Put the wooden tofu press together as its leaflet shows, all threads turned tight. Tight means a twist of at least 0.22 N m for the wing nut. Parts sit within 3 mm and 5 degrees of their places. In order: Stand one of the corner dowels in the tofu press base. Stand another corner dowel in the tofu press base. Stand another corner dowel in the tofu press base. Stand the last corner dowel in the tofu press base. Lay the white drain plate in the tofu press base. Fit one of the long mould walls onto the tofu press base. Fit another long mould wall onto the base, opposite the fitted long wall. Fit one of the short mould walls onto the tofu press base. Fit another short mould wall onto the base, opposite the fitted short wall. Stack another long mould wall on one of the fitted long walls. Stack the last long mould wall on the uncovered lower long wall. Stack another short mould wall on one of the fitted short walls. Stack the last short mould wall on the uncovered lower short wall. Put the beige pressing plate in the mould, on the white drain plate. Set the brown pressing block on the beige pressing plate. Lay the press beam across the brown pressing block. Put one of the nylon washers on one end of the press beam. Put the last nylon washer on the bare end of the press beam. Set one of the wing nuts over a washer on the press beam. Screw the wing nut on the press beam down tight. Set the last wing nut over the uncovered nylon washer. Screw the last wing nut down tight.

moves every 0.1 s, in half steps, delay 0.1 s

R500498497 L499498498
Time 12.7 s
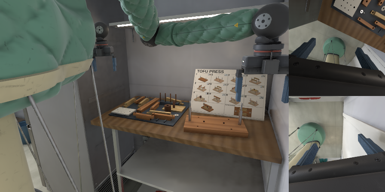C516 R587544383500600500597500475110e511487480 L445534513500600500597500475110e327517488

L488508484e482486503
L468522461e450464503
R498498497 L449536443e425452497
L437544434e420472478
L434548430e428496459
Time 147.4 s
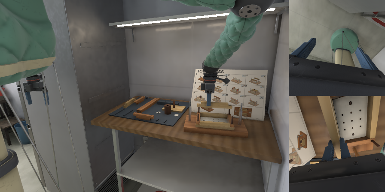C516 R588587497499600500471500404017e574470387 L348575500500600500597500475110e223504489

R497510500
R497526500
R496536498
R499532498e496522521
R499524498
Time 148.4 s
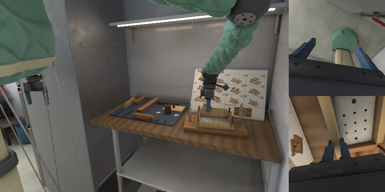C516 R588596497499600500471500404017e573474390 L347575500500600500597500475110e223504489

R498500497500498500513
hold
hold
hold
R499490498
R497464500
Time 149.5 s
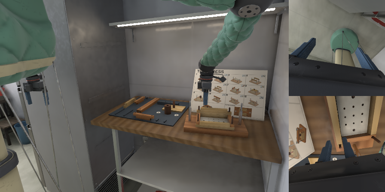C516 R582584501499600501477500403030e574470389 L347575499500600500597500475110e223504489

R403510564500468500500
R405512563500470500500
R403510564500468500500e483554566
R405508563500468500500e481552570
R403508564500468500500e476554574
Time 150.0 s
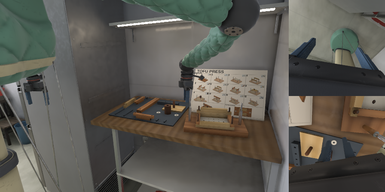C516 R559586518499600500505500400030e571482401 L348575500500600500597500475110e223504490

R403510564500468500500e472556575
R404508566502468499500e470552576
R403510564502468499500e467552578
R403512564500468500500e464550581
R406510562500468500500e460546583
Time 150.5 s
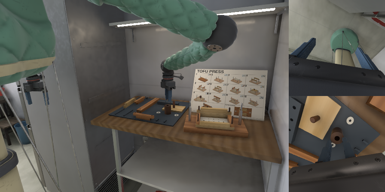C516 R533589535500600500535500406030e565494419 L347575500500600500597500475110e223504489

R403510564500468500500e456544587
R405508563500468500500e453540586
R406510562502468499500e450538586
R403510564502466499500e446536587
R406510562500468500500e443532587
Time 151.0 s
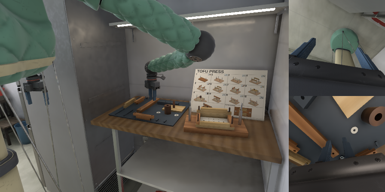C516 R508593553500600500561500421030e554504439 L347575500500600500597500475110e223504489

R406508562500470500500e440528586
R406510562502468499500e436526587
R407510563502468499500e433522587
R406510564500468500500e428520587
R411508561500470500500e428518583
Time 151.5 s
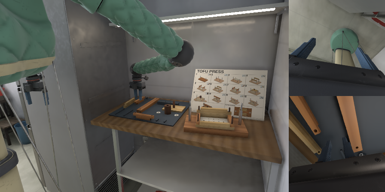C516 R483597570500600500581500442030e540511460 L347575500500600500597500475110e223504489

R423512551500474500500e432514569
R439512542503478500500
R466508521
R490500503500496500500
hold
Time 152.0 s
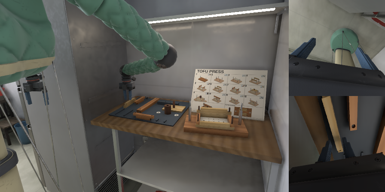C516 R465600582500600500592500460030e526514475 L347575500500600500597500475110e223504489

hold
hold
hold
R502498499
R503498498
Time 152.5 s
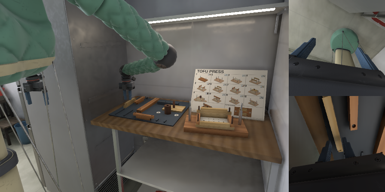C516 R465600582500600500592500460030e526514475 L347575500500600500597500475110e223504489

hold
R502498496
hold
hold
R500514497501498502500
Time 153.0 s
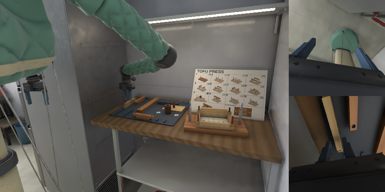C516 R466600582500600500592500460030e526514475 L347575500500600500597500475110e223504489

R500530497
R499536496
R500532497
R503520498
hold
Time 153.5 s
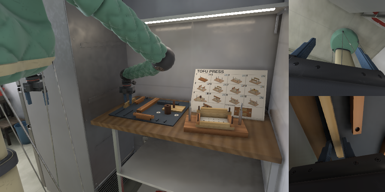C516 R465608582500600500592500461030e524517475 L347575500500600500597500475110e223504489

hold
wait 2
R500496497500500500470
hold
hold
R502498499
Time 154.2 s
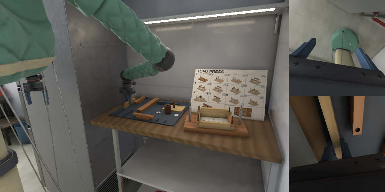C516 R465608582500600500592500461017e523517474 L347575500500600500597500475110e223504489

R502492499
R504468495
R511442489502504499500e522478499
R536438465500514500500e543474477
R558450441501522502500
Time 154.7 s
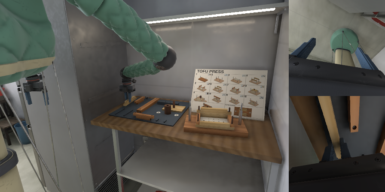C516 R467602581500600501592500460017e527515473 L347575500500600500597500475110e223504489

R574462423501526502500
R578470418498528501500
R582472417497530500500
R581474418498530501500e559474425
R578474420500530500500
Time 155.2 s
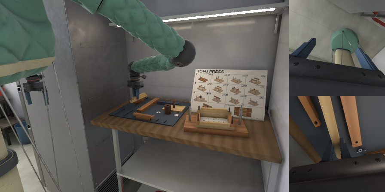C516 R485592563500600501580500440017e544510454 L347575500500600500597500475110e223504489

R579472419500530500500
R579472419500528500500
R581472418498528501500
R580472416498530501500
R578472420500530500500e540452427
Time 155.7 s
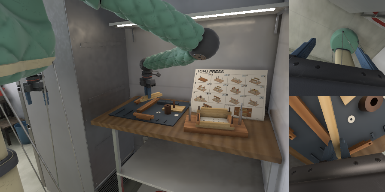C516 R506586542500600501561501421017e559500430 L347575500500600500597500475110e223504489

R581472418499530498500
R579472419500530500500
R576474419500530500500
R580472416500530500500
R579470419500530500500
